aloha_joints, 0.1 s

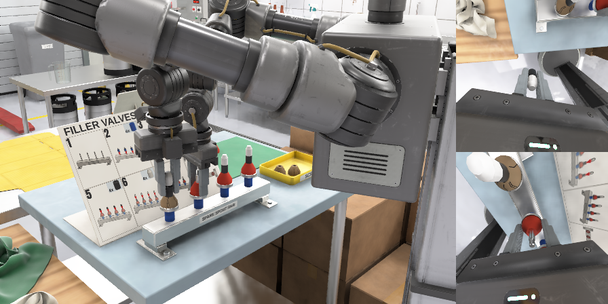R joints 102 0 -115 105 -63 5 138, 443 -24 113, 0 0 -100, 82 -57 1, 38. L joints 114 28 -110 131 -70 11 148, 409 188 212, 0 0 -100, -68 -73 0, 17. Torso joints 806. Base. Camera -2 928 615, 34 -87 -36, -93 -36 0
[1.987, 0.494, -1.913, 2.285, -1.228, 0.186, 2.586, 0.15, 1.774, 0.008, -2.007, 1.833, -1.106, 0.085, 2.408, 0.35, 0.806, 0.000, 0.000, 0.000]

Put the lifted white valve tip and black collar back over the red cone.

[1.987, 0.494, -1.913, 2.285, -1.228, 0.186, 2.586, 0.07, 1.774, 0.007, -2.007, 1.834, -1.106, 0.085, 2.408, 0.44, 0.806, 0.000, 0.000, 0.000]
